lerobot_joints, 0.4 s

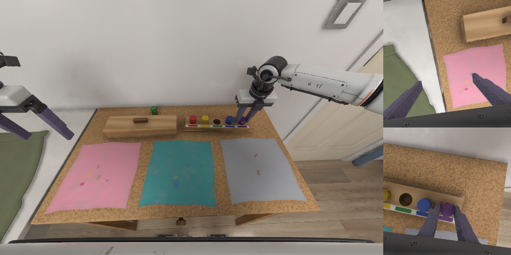R joints 87 40 -96 84 -98 75 -137, 570 -231 848, 17 1 -98, 5 -100 0, 35. L joints -26 109 23 101 106 -83 18, 404 459 954, 0 0 -100, 0 -100 0, 128. Torso joints 333. Base. Head 0 50. Camera 147 0 1297, 64 0 -77, 0 -100 0
{"right_j1.pos": 87.4, "right_j2.pos": 40.4, "right_j3.pos": -95.8, "right_j4.pos": 84.4, "right_j5.pos": -97.9, "right_j6.pos": 74.8, "right_j7.pos": -137.1, "right_grip.pos": 27, "left_j1.pos": -26.5, "left_j2.pos": 108.6, "left_j3.pos": 23.5, "left_j4.pos": 101.1, "left_j5.pos": 105.6, "left_j6.pos": -82.8, "left_j7.pos": 18.1, "left_grip.pos": 100, "t1.pos": 332.5, "forward.pos": 0.0, "left.pos": 0.0, "turn_left.pos": 0.0, "pan.pos": 0.0, "tilt.pos": 50.1}

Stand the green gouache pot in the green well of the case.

{"right_j1.pos": 87.8, "right_j2.pos": 40.5, "right_j3.pos": -95.6, "right_j4.pos": 84.6, "right_j5.pos": -97.7, "right_j6.pos": 75.4, "right_j7.pos": -137.1, "right_grip.pos": 33, "left_j1.pos": -26.4, "left_j2.pos": 108.6, "left_j3.pos": 23.5, "left_j4.pos": 101.1, "left_j5.pos": 105.6, "left_j6.pos": -82.8, "left_j7.pos": 18.1, "left_grip.pos": 100, "t1.pos": 332.6, "forward.pos": -0.1, "left.pos": 0.0, "turn_left.pos": 0.0, "pan.pos": 0.1, "tilt.pos": 50.0}
